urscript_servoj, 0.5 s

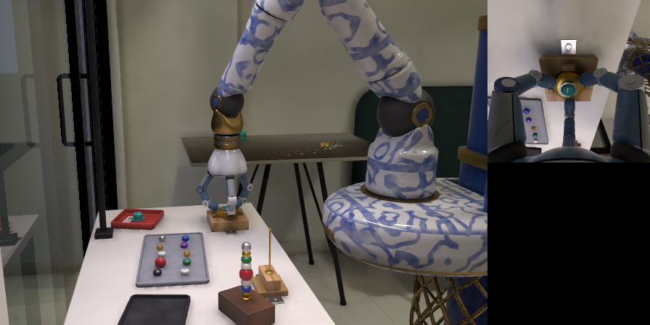R joints -10 32 -35 124 34 33 159, 410 -129 33, 0 -1 -100, -88 48 0, 40, tips 0 -29 133, 27 10 133, -22 14 132. Torso joints 509. Base. Camera 550 915 385, -16 -96 -22, -99 17 0
servoj([-0.1753, 0.5604, -0.6129, 2.1714, 0.5889, 0.5733, 2.7716])
rq_move(183)
set_thumb([0.000, -0.029, 0.133])
set_index([0.027, 0.010, 0.133])
set_middle([-0.022, 0.014, 0.132])
set_torso([0.509])
set_base([0.000, 0.000, 0.0000])

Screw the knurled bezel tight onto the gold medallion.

servoj([-0.2007, 0.5217, -0.6443, 2.1697, 0.5419, 0.6082, 2.7753])
rq_move(144)
set_thumb([0.000, -0.042, 0.144])
set_index([0.036, 0.018, 0.143])
set_middle([-0.035, 0.021, 0.144])
set_base([0.000, 0.000, 0.0004])
